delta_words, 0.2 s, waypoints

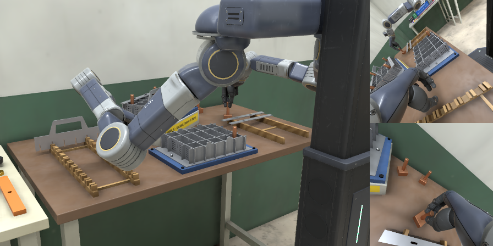R 195 432 1668, 0 100 -1, -42 0 91, 3, tips 15 38 124, 25 57 126, 5 54 125, -10 42 56, -21 40 56. L -180 428 1146, 0 100 0, -82 0 -57, 19, tips 15 -30 124, 24 -64 125, 6 -64 125, -10 -41 66, -21 -39 59. Base. Camera 505, 0 30 95, 100 0 0

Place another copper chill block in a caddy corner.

R up 2 tipaway 0 close 3t502521492i497489496m500492496r499499500l501500500 L right 0 open 1t500499500i501500500m500500499r500500500l500500500 B500500500
